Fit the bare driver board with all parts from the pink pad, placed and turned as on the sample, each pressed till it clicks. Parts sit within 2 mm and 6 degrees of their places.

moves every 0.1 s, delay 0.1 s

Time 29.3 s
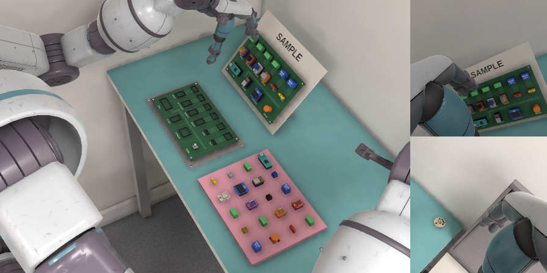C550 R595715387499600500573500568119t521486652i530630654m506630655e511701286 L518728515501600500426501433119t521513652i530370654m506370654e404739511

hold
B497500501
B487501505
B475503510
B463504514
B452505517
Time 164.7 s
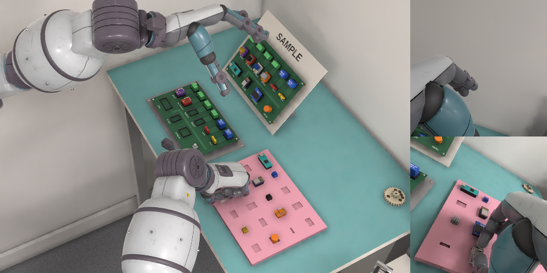C550 R512788438500600505593499536001t524542633i527572635m509554591e459748315 L518679447571566473449521417119t521514652i530370654m506370654e372716463

Rt501507497m500500496
Rm500500496
Rm500500496
hold
Rm500500496
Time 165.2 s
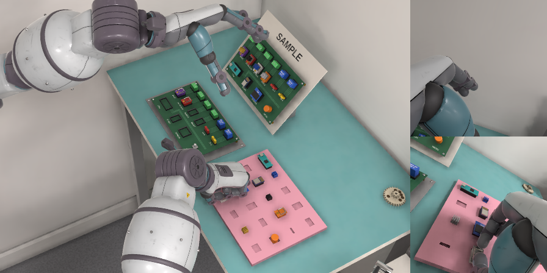C550 R512788438500600505593499536000t524542633i527572635m509554584e459748315 L518679447571566473449521417119t521514652i530370654m506370654e372716463

R500500500
R500499500m500501497
R500497500
R500495500
R500493500
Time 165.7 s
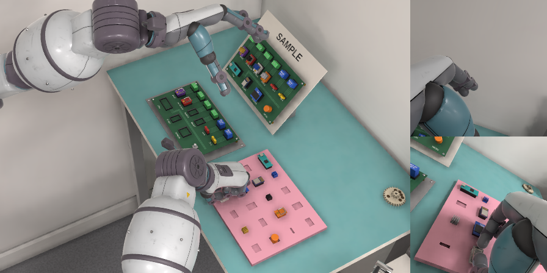C550 R512787438500600504593499536001t524542633i527572635m509555580e459748315 L518679447571566473449521417119t521514652i530370654m506370654e372716463

R500492501
R499491505
R497490510
R495491519
R492493528
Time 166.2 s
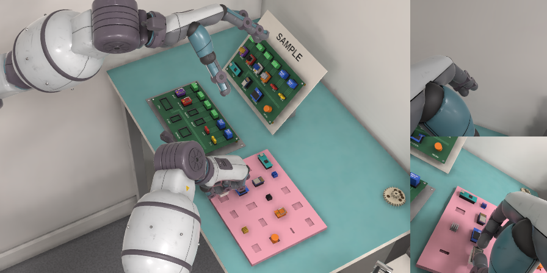C550 R512783440500600505593499536001t524542633i527572635m509555580e460747318 L518679447571566473449521417119t521514652i530370654m506370654e372716463

R489495538
R487496546e497500544
R486496549e497498547
R486496549e494497547
R486498549e492496547
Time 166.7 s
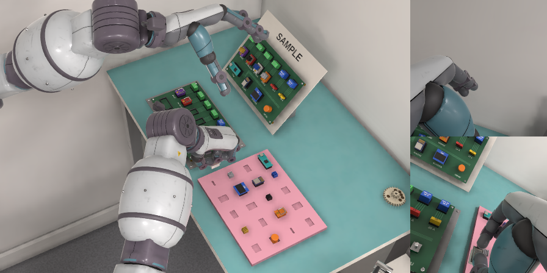C550 R506780461499600504593499536001t524542633i527572635m509555580e459748339 L518679447571566473449521417119t521514652i530370654m506370654e372716463

R486498549
R486500549
R486500549
R487500548
R487501546
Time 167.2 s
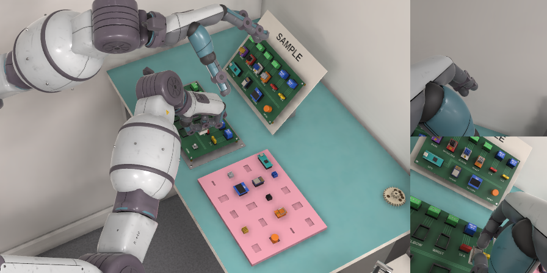C550 R498780488499600504593500536001t524542633i527572635m509555579e453744365 L518679447571566473449521417119t521514652i530370654m506370654e372716463

R489502539
R491504530e493488526
R494506520
R498505511501500500500
R499505504
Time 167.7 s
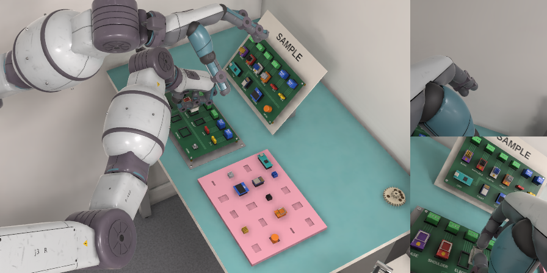C550 R493781508499600504593499536001t524542633i527572635m509555579e448737383 L518679447571566473449521417119t521514652i530370654m506370654e372716463

hold
hold
hold
R500505500501500501500
R500508500501499501500
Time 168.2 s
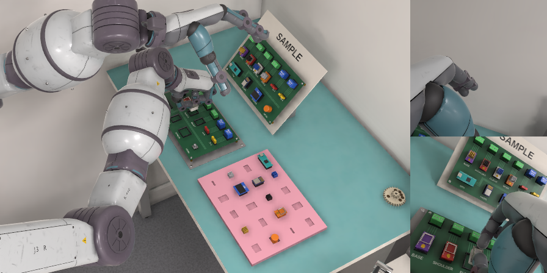C550 R493782509499600504593500536001t524542633i527572635m509555579e447737384 L518679447571566473449521417119t521514652i530370654m506370654e372716463

R500508499500499501500
R500505500
R500504500
R499504500
R500504500
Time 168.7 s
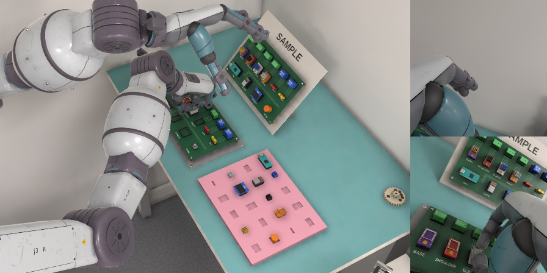C550 R493785509497600505593501537001t524542633i527572635m509555579e447738383 L518679447571566473449521417119t521514652i530370654m506370654e372716463

R500504500
hold
hold
R500506500
R500509500
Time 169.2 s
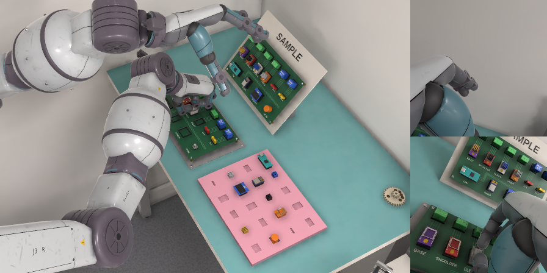C550 R492786509497600505593500537001t524542633i527572635m509555579e447738383 L518679447571566473449521417119t521514652i530370654m506370654e372716463

R500513500500500500500
R500516500
R500516500
hold
hold
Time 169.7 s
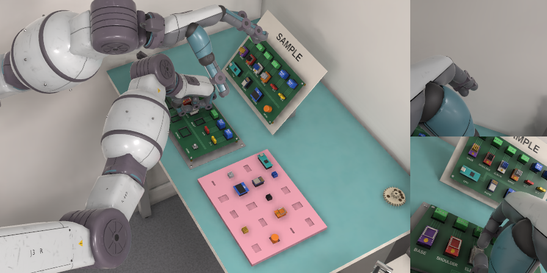C550 R492787509498600506593500537002t524542632i527572634m509555579e446738383 L517679446571566473449521417119t521514652i530370654m506370654e372716463

R500514500
R500508500
R500501500
R500500500
hold
